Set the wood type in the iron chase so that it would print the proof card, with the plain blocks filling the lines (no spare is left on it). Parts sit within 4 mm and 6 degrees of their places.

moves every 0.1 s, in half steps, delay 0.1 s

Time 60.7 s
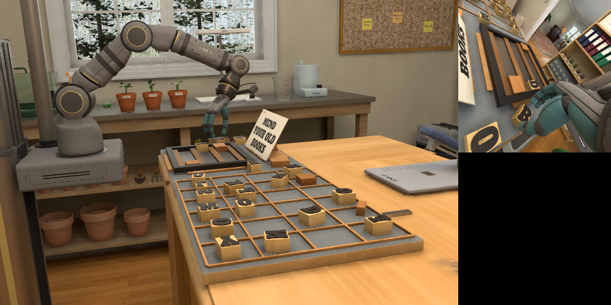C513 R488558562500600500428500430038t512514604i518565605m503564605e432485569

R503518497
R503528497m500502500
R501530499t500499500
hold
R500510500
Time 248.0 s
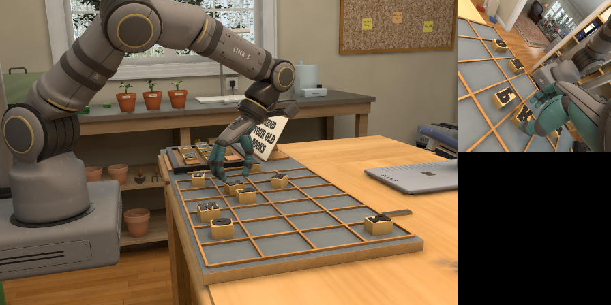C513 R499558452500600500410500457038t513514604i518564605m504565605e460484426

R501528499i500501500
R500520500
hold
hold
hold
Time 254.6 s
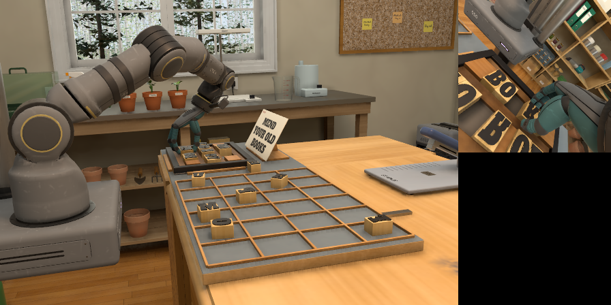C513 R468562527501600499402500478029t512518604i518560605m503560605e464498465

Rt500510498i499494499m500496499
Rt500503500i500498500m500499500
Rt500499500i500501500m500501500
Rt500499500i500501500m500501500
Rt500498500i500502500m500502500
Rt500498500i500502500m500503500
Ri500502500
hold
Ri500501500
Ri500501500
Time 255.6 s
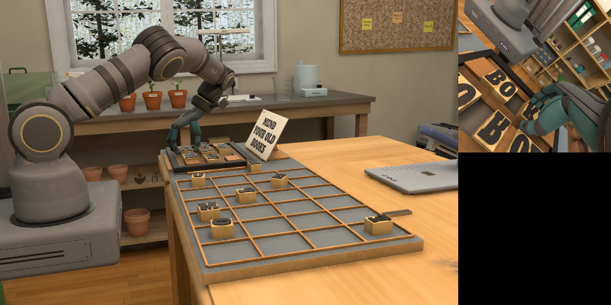C513 R468562527501600499402501478037t512515604i518564605m503564606e464498465

R501498499
R501488499
R501478499
R501462496500502500500
R501452490500506500500
R506452473500518500500
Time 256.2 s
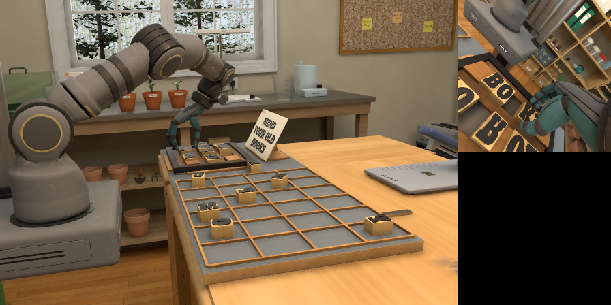C513 R468558527501600499402501478037t512515604i518564605m503564606e463497465

R510458452500534500500
R518474423500556500500
R520486400500574500500
R523496382500586500500
R523498376501592501500
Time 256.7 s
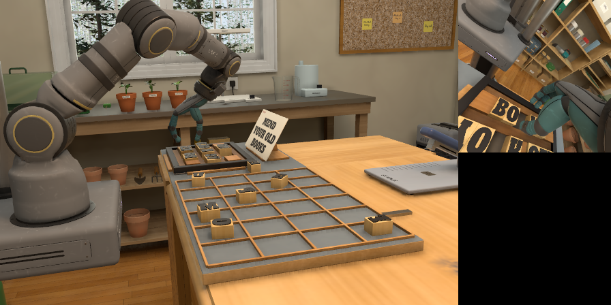C513 R471552512501600499402501518037t512515604i518564605m503564606e459483445

R525500375501594501500
R526500373500594503500
R526500373499594501500
R526500373499594501500
R526500373499594501500
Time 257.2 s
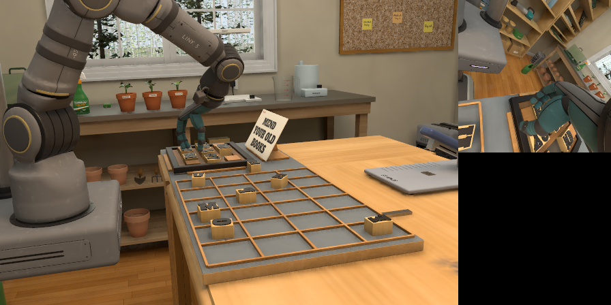C513 R476551488500600500430500571037t512515604i518564605m503564606e443471431

R526500373500594500500
R526500373500594500500
R526500376500594500500
R526500376499592501500
R526498376499592501500
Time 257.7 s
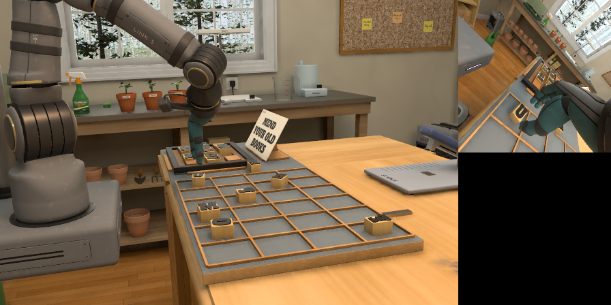C513 R481552460500600500497500600037t512515604i518564605m503564606e420464439

R526498373499592501500
R526498373499594499500
R526500373499594499500
R525500375499594499500e495502517
R525500375499594499500
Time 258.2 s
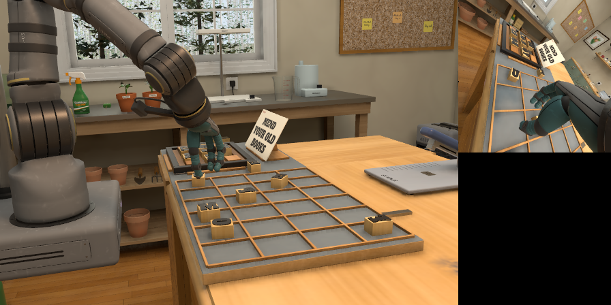C513 R486551437500600500555500584037t512515604i518564605m503564606e416464443

R526500376499594501500
R526506379499592501500
R525514383500588500500
R521522402499576499500
R516528422499560499500
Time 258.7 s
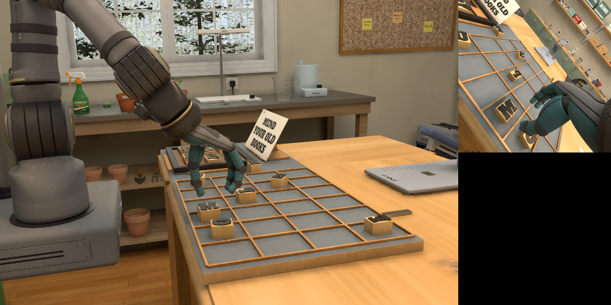C513 R492553409500600501596500527037t512515604i518564605m503564606e417464441

R513528452497538500500
R508524474
R504516490
hold
R503502500500500500500
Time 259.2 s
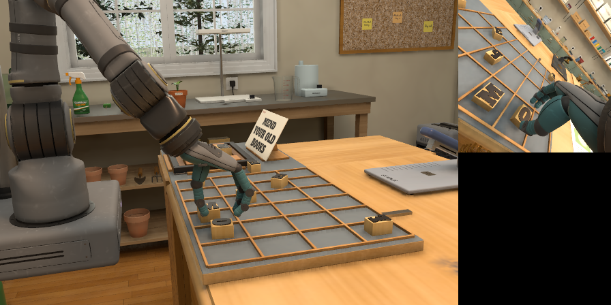C513 R493558403500600500599500511037t512515604i518564605m503564606e419464436

hold
hold
hold
R500500500
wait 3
R501510501500502500500t500497500i500502500m500502500
R501520501
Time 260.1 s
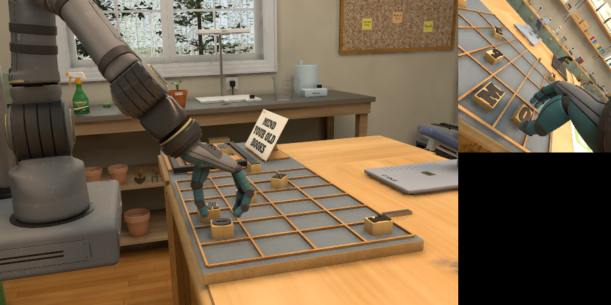C513 R493558403500600500599500511037t512515604i518564605m503564606e419464436

R501530501
R500530500499502501500
R500522500
hold
hold
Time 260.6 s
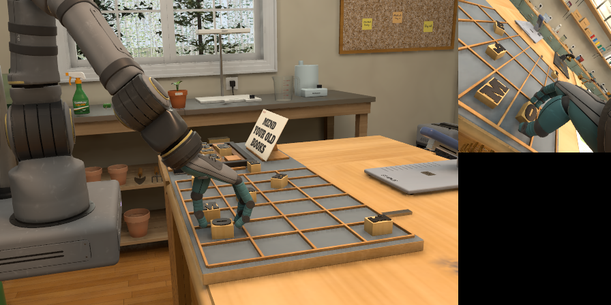C513 R493563403499600500600501509042t512512604i518566605m503566606e420464433

hold
Rt500504500i500497500m500497500
Rt500506500i500495500m500495500
Rm500494500
Rt500505500i500495500m500494500
Rt500501500i500499500m500499500
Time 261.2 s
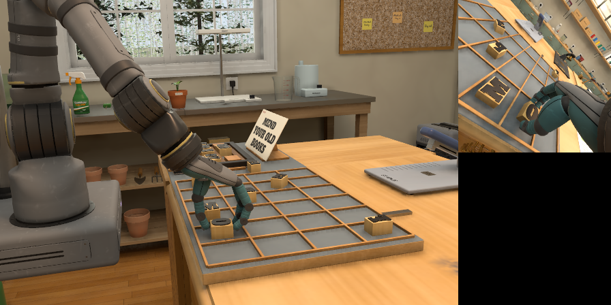C513 R493563403499600499600501509034t512516605i518562605m503562606e420464432

Rt501506499i500497499m500498499
Rt501512498i500494499m500497499
Rt501514497i499492498m500496498
hold
Rt501513497i499491498m500494498
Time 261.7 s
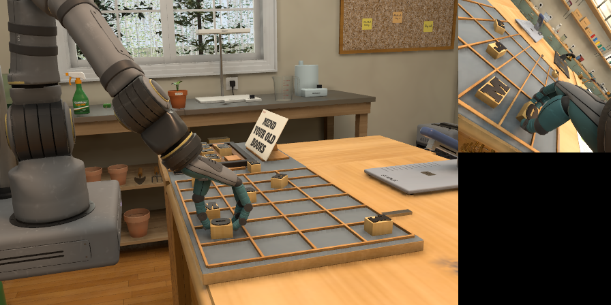C513 R493563403499600499600501509030t513519604i518561605m503561605e420464432

hold
hold
R503498500
R503484500
R503468500
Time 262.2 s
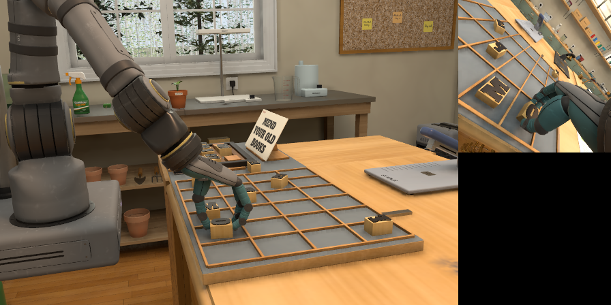C513 R493563403499600500600501509029t513519604i517560605m503560605e420464433

R500446500
R500432500
R499432504500496500500
R498442514500488500500e489504547
R494464536501470501500e494504533
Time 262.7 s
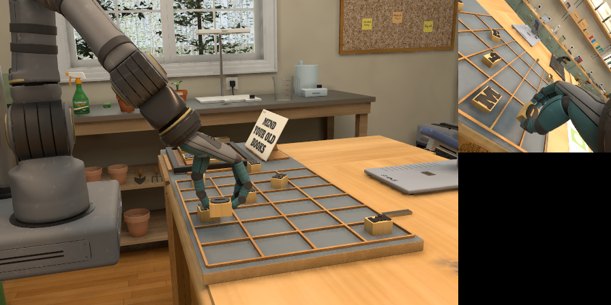C513 R493553403500600499600501509029t513518604i517560605m503560605e417464440

R490482560503452503500t500513497
R486496588504430504500
R482500607503414506500
R479500618503404506500
R477500624503400506500
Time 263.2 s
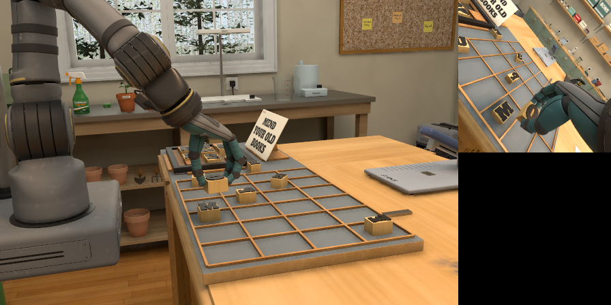C513 R490548416498600500590502544029t512518604i517560605m503560605e415464445

R477500627502398507500
R477500627502398507500
R477500627500396508500
R475500625499398507500
R475500625499398507500
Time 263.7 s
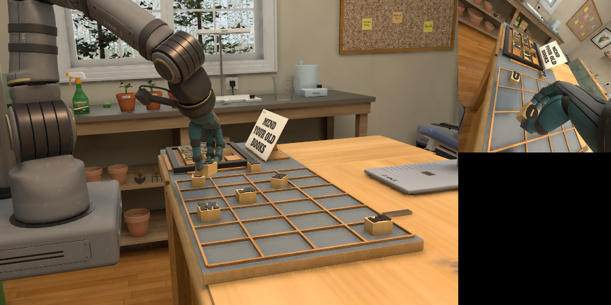C513 R485548445493600497531505595029t512518604i517560605m503560605e417464441

R475500625497400506500
R477500627497400506500
R475500628496400504500e580516444
R475500628496400504500
R474498627496400502500
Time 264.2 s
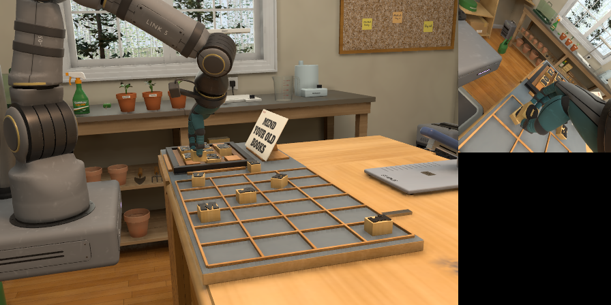C513 R480548468494599489466508594029t512518604i517560605m503560605e426465434

R475498625496400502500
R474500627494400500500
R473502625494400500500
R473502625496400499500
R472506622494402497500t499513497i501491498m500495499
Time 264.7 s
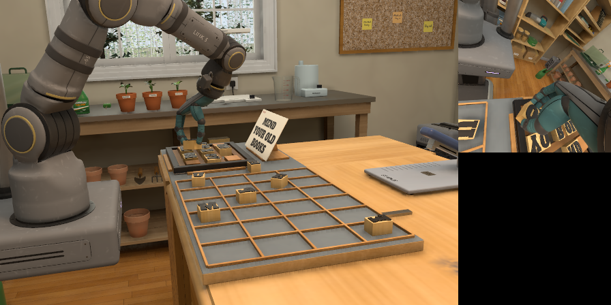C513 R474548497504599483409510541029t512518604i517560605m503560605e455478438

R472512617496406496500
R475522600496420496500
R481526578497436497500
R487524548499460499500
R495520526501478499500
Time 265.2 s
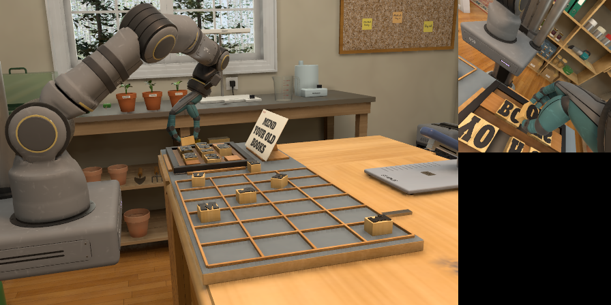C513 R469551517514598485402512486029t510518604i519560605m503561605e461490458

R497512509501492499500t502513497
hold
hold
hold
hold
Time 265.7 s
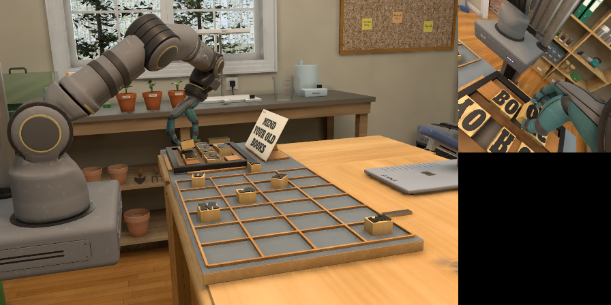C513 R469554520516598487404513476030t511518604i519560605m503561605e462493463

hold
hold
Rt503514497i499492499
hold
R501498496
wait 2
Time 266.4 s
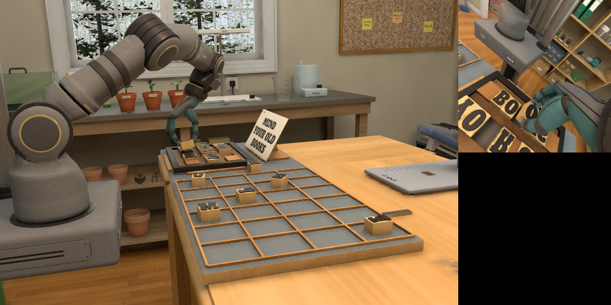C513 R469554520516598487404513476030t512518604i518560605m503560605e462493463

R501498499
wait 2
R501502499500498503500
R501508496
R501510496
R501510496
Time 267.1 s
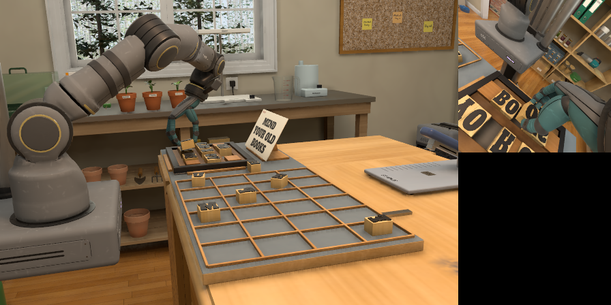C513 R469555520515598487404512476030t512518604i518560605m503560605e462493462

R500506500
R500504503503500503500
R501502499514500505500
R503504491527500506500
R502510489530500506500
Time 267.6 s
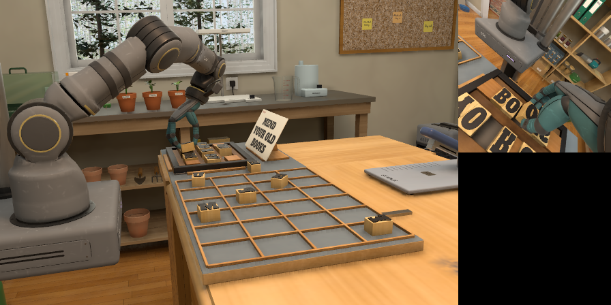C513 R469556520514599490404511476030t513518604i518560605m503560605e463493460

R503516491523502505500
R501518496513500504500
R500516497
R497512497
R497508497
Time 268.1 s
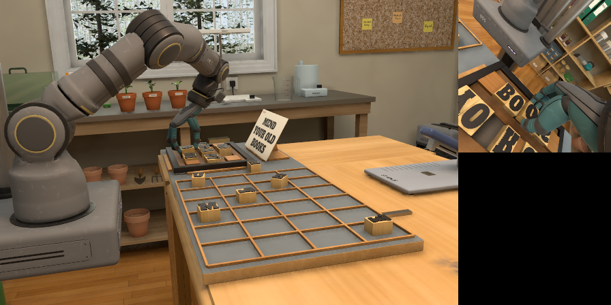C513 R469559520511599503403511478030t513518604i518560606m503560605e464492455

R500506497499500507500
R503506497498502514500t500514497i499491498
R507508498496500519500
R508508497496500519500
R506506497496500513500
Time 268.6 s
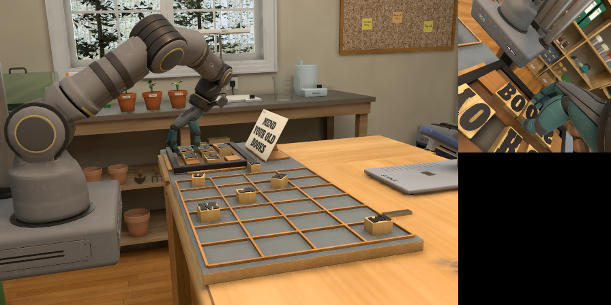C513 R469561519503600502403504478029t512518604i517560605m503560605e466496456

hold
hold
hold
Rt501510498i500493499m501497500
Rt500504500i500498500m500499500
Rt500499500i500501500m500501500
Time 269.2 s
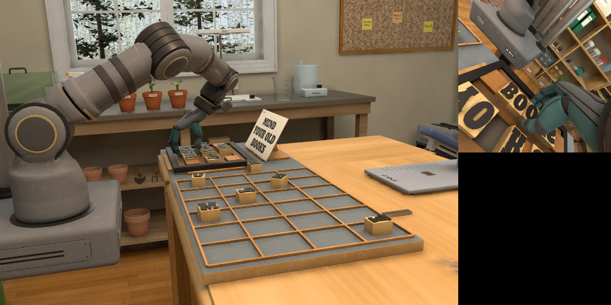C513 R469562519499600500402499478030t512518604i517560606m503561606e467497457

Rt500499500i500501500
R501500499t500498500i500502500m500502500
Rt500498500i500502500m500503500
Rt500497500i500503500m500503500
hold
Rt501499500
hold
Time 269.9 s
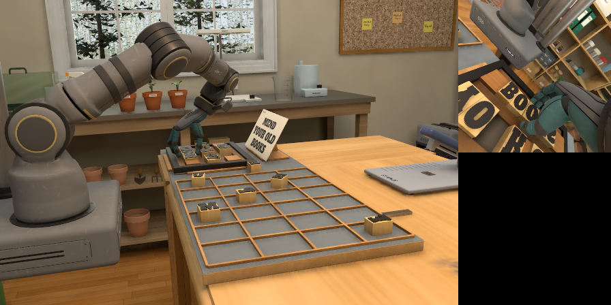C513 R469562519499600500402499478038t512514605i517564606m503565606e467497457

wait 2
R501496499
R501488499
R501478499
R501464499500502500500
R505454494500506500500
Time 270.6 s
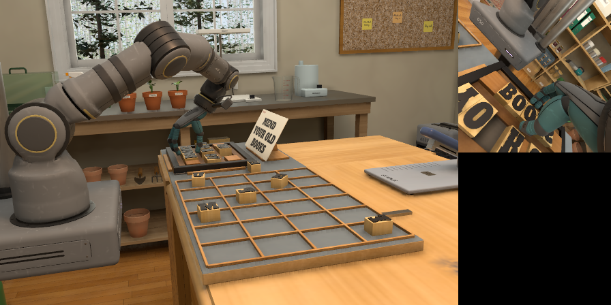C513 R469559519499600500402499478038t512514605i517565606m503565606e467496457

R517454485500518500500
R530462476500532500500
R548476463500554500500
R564486453500570500500
R576494443500582500500
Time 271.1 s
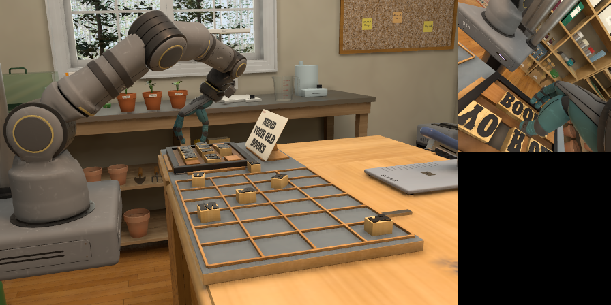C513 R475552515500600500400500498038t512514605i517565606m503565606e466493452

R582498440500588500500
R585500440500590500500
R583500441500590500500
R582498440500590500500
R582500440499590501500
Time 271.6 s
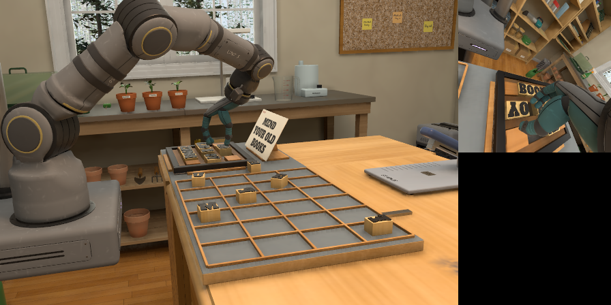C513 R492552504500600501418500558038t512514605i517565606m503565606e464487436

R580504441500590500500
R579512443500586500500
R566520450500572500500
R553526462500556500500
R533526476500536500500
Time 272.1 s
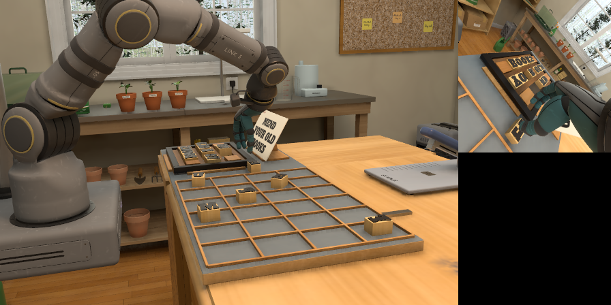C513 R507554492500600500466500594038t512514605i517565606m503565606e459483427

R518522487499520499500
R507514496
hold
R500502500500500500500
hold
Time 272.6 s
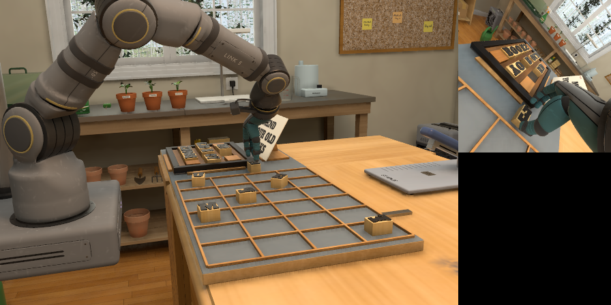C513 R510558490500600500478500597038t512514605i517565606m503565606e459483426

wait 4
R501508499
R500518497
R500528497
R499528499
R500520500
hold
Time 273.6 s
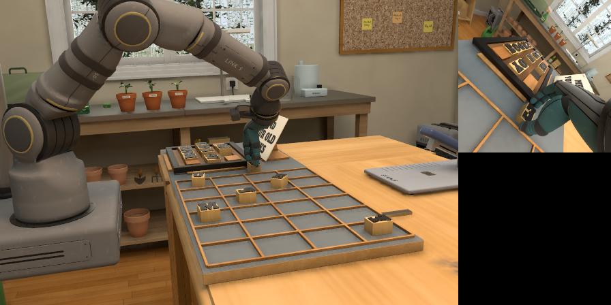C513 R510562490500600500478500597038t512514605i517565606m503565606e460484425

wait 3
Rm501501500
hold
R500502500
hold
hold
Rm500502500
hold
hold
Rt500505500i500494500m500496501
hold
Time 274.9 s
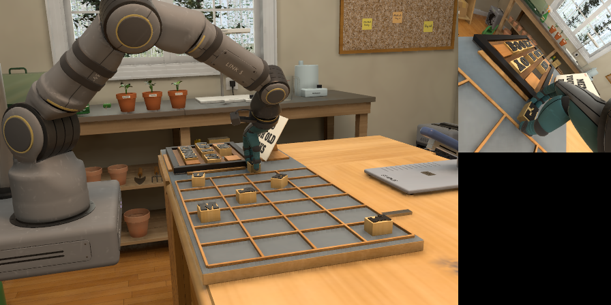C513 R510563490500600500478500597038t512514605i517564606m504564605e460484425

Rt500505500
Ri500497499m500500499
Rt501508499i500495499m500499499
Rt501513497i500491498m500497499
Rt501514497i500491498m500496499
Rt501514497i500489498m500495499
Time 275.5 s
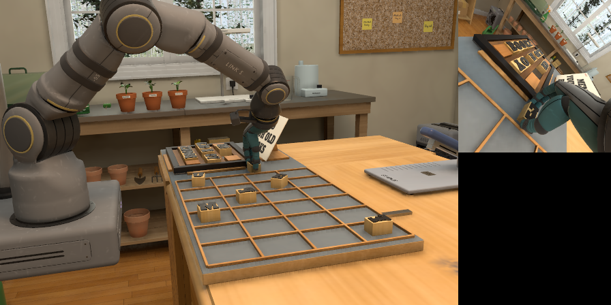C513 R510563490500600500478500597030t513518605i518560606m504561605e460485425

Rt501514497
hold
R500492500
R500480500
R500460500
R501444499t501513497i499490498
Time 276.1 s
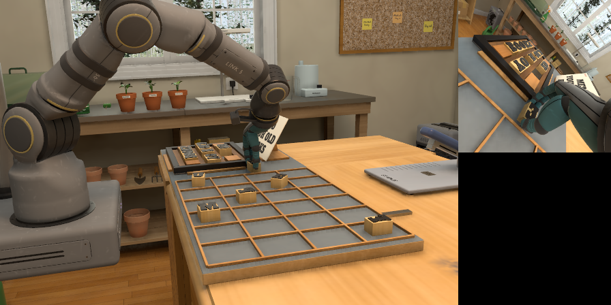C513 R510562490500600500478500597030t512518605i518560606m504561605e459484425

R500436500500502500500t501512498i499491498
R500442503500506500500m500496499
R495458511499518501500t501511498
R489476523497534500500i500492498m500497499
R483490539497552500500t501510498i500493498
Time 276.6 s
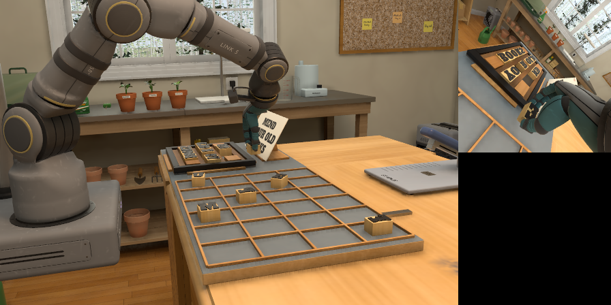C513 R510551491500600500481500598030t512518605i517559606m504561605e455480426

R476498552494566500500t501509498
R472500559494578500500
R471500563493584502500t502513497i500492498
R471500563493586502500t502515497i500491498m500496499
R471500563494586503500i500490498
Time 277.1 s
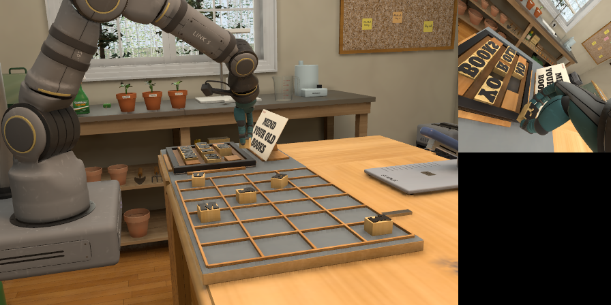C513 R505550501499600495527505596030t512517605i518559605m504560605e444471434

R472500564494588503500
R472498564496588504500
R472498564497588503500
R474502563497586503500
R476510557499578501500
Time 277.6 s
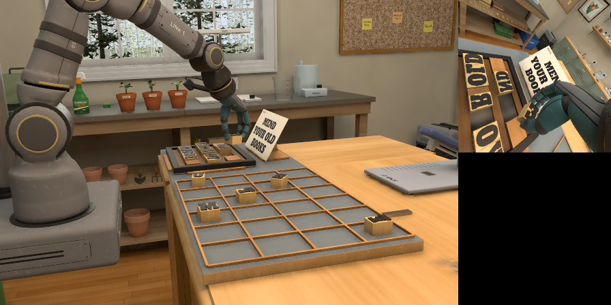C513 R499550514492599493577510563030t513518605i518559606m504560605e434468448

R480516547499564501500
R485520533500546503500
R492518517500528503500
R496514507
hold
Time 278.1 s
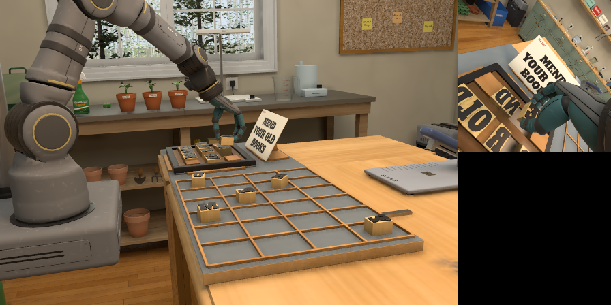C513 R495554523488599497596513523030t513518605i518559606m504560605e435471458

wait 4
R501498499
hold
hold
hold
R503504497500506500500
R504510496503510500500
